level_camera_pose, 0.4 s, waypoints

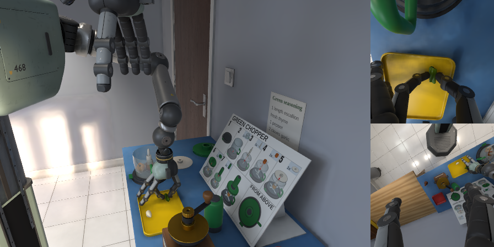R -104 56 393, 0 100 0, 10 0 100, 126, tips 0 -75 145, 23 74 147, 0 74 147, -23 74 147. L -74 554 725, 0 100 -1, 95 0 32, 10, tips 0 16 145, 23 -97 134, 0 -12 147, -23 -94 137. Base. Camera 1436, 0 35 94, 100 1 0
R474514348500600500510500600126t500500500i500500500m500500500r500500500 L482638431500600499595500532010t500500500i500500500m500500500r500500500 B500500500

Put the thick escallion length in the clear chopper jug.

L482638431500600499595500532000t500497499i500506504m500505498r500497497
